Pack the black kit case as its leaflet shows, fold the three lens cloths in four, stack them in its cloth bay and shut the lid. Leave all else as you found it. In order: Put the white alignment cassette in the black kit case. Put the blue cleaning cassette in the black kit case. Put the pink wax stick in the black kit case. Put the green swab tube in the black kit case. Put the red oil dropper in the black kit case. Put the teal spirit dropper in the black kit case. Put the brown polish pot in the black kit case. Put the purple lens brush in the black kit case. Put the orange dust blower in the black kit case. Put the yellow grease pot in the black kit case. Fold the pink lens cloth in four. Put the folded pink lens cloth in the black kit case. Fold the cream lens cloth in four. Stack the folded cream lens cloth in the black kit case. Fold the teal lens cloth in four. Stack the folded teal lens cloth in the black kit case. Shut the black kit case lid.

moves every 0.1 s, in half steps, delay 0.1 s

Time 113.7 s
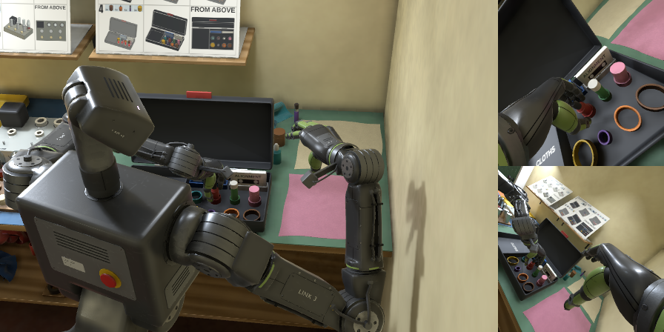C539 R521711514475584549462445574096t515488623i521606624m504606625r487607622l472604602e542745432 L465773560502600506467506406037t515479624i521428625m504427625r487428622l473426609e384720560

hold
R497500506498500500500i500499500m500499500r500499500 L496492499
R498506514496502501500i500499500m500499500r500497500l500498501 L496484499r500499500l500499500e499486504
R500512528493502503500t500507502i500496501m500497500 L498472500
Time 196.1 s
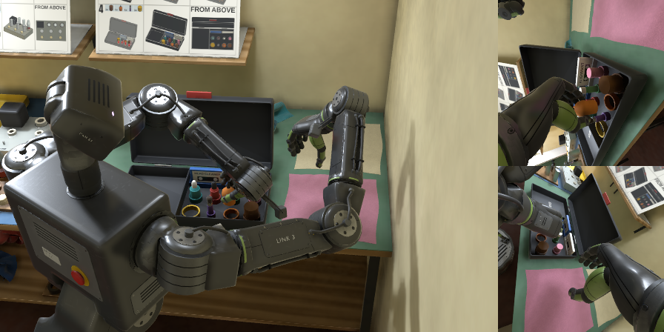C539 R526735544500600500426500567059t515510624i521584625m504584625r488585622l472587609e533716464 L477760542438574526461500408028t515475624i521432625m504434625r487438622l472436609e438695546

L500518498500500498500
L498510498
hold
Lt502489498i501508498m499503499
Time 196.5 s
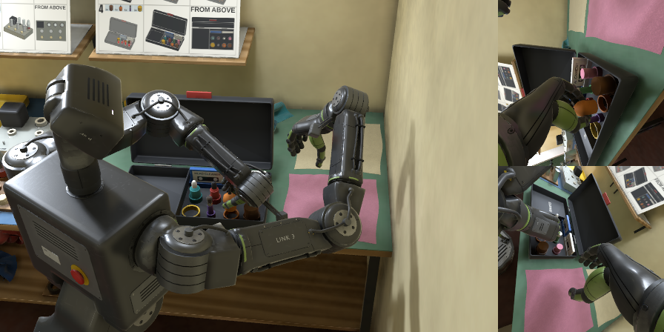C539 R526735544500600500426500567059t515510624i521584625m504584625r488585622l472587609e533716464 L477764541438574526461500408028t515475624i521432625m504434625r487438622l472436609e438699545

hold
hold
Lt501490498i500507498m500502499
L496498499t501491498
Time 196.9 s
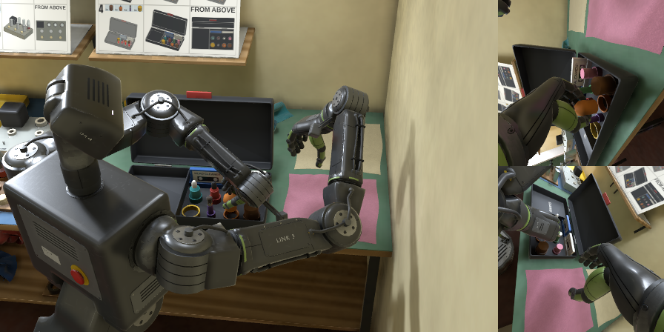C539 R526735544500600500426500567059t515510624i521584625m504584625r488585622l472587609e533716464 L477764541438574526461500408027t516475624i522432625m503434625r487438622l472436609e438699545

L494498501
L493498503i499507499
Lt501490498
Lt501488498i499509499m500503500r500501500l500501500
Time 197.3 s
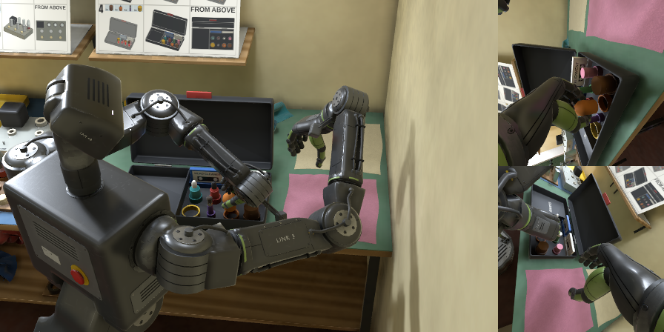C539 R526735544500600500426500567059t515510624i521584625m504584625r488585622l472587609e533716464 L477764542438574526462500408028t516475624i522432626m503434624r487438622l472436609e438699545

Li499509498r500502500l500502500
hold
L498502500t501487497i499510497m501504498
L498508500
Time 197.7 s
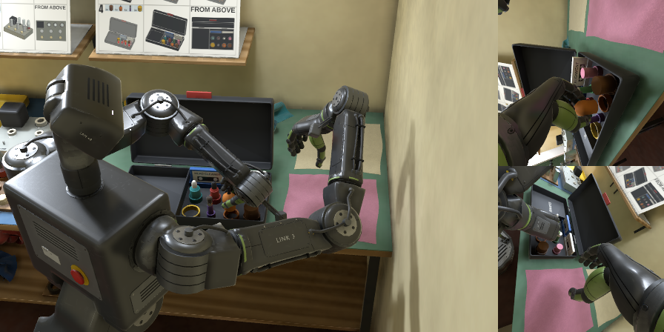C539 R526735544500600500426500567059t515510624i521584625m504584625r488585622l472587609e533716464 L477764542438574526461500408027t516475624i522432626m503434625r487440622l472437609e438699546

L498510500
L498510500e500518500
L498510500
L498510502
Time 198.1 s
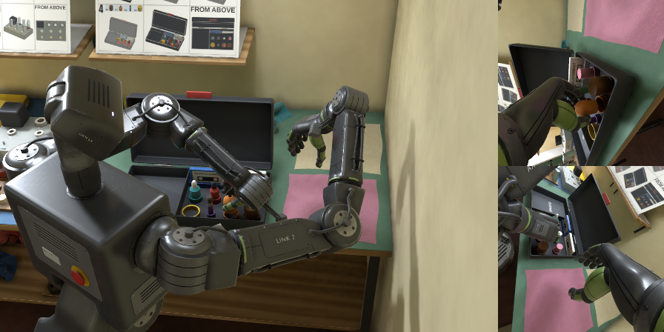C539 R526735544500600500426500567059t515510624i521584625m504584625r488585622l472587609e533717464 L477767542438574526461500408027t516475624i522432626m504435624r487440622l472438609e438701545

L498506502
L498508500
L498506500
L498504500
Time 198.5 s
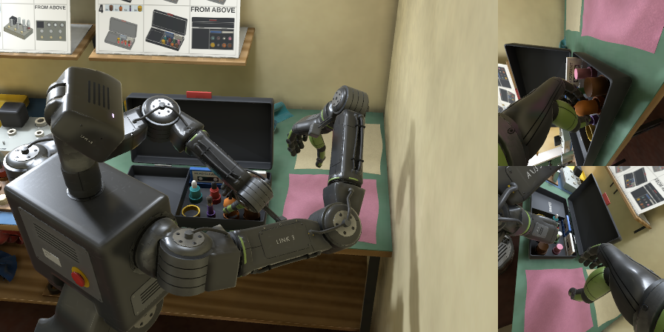C539 R526735544500600500426500567059t515510624i521584625m504584625r488585622l472587609e533717464 L477769542438574526461500408027t516475624i522432626m504435624r487440622l472438609e438703545

L496504499e498512500
L496506499e500516498
L496508499e503512496
L496510497e500512498
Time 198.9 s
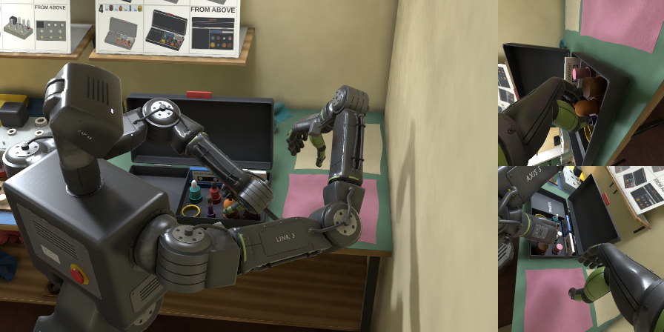C539 R526735544500600500426500567059t515510624i521584625m504584625r488585622l472587609e533716464 L477770542438574526462500408026t515475624i522432626m504435624r487440622l472438609e438705545

L496496499
hold
hold
hold
